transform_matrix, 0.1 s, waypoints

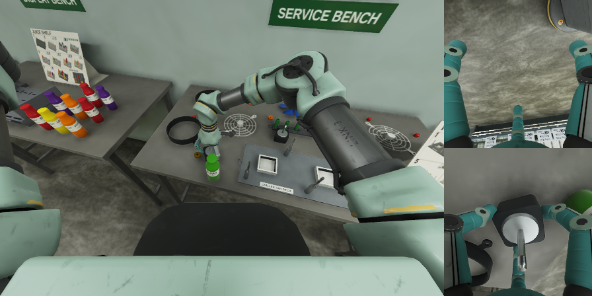R 508 51 46, 0 0 -100, -86 51 0, 66, tips 0 -42 146, 35 21 146, -35 21 146. L 165 589 340, 0 0 -100, 0 -100 0, 142, tips 0 82 147, 71 -41 147, -71 -41 147. Base. Head 0 52. Camera 104 3 587, 62 0 -79, 0 -100 0
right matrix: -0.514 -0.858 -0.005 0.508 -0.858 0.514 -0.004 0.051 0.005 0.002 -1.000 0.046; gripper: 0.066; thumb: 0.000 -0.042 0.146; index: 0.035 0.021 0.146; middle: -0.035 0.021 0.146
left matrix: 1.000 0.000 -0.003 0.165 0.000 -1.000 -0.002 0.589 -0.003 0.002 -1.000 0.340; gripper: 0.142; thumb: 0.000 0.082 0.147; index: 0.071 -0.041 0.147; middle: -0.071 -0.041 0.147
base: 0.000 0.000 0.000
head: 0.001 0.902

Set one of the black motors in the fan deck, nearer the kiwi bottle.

right matrix: -0.521 -0.854 0.001 0.509 -0.854 0.521 0.003 0.050 -0.003 0.001 -1.000 0.138; gripper: 0.051; thumb: 0.000 -0.010 0.134; index: 0.000 -0.001 0.128; middle: 0.000 -0.003 0.129
left matrix: 1.000 0.000 -0.001 0.164 0.000 -1.000 -0.001 0.589 -0.001 0.001 -1.000 0.340
head: 0.009 0.900
